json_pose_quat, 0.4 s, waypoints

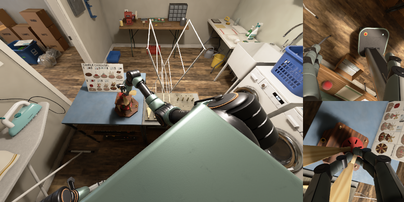R 665 -189 1054, 42 28 -86, 90 -20 38, 0, tips 0 -10 145, 12 6 146, -12 9 148. L 226 256 1011, 0 4 -100, -3 -100 -4, 126, tips 0 75 145, 12 -74 147, -12 -74 147. Base. Camera 110 -44 1684, 45 -35 -82, -61 -79 0
{"right": {"position": [0.665, -0.189, 1.054], "rotation": [0.034, 0.731, 0.630, 0.259], "gripper": 0.000, "thumb": [0.000, -0.010, 0.145], "index": [0.012, 0.006, 0.146], "middle": [-0.012, 0.009, 0.148]}, "left": {"position": [0.226, 0.256, 1.011], "rotation": [0.021, -1.000, 0.014, -0.002], "gripper": 0.126, "thumb": [0.000, 0.075, 0.145], "index": [0.012, -0.074, 0.147], "middle": [-0.012, -0.074, 0.147]}, "base": [0.000, 0.000, 0.000]}

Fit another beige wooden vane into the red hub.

{"right": {"position": [0.664, -0.188, 1.051], "thumb": [0.000, -0.002, 0.141], "index": [0.012, 0.005, 0.146], "middle": [-0.012, -0.003, 0.143]}, "left": {"position": [0.225, 0.256, 1.011], "rotation": [0.022, -1.000, 0.014, -0.005]}}
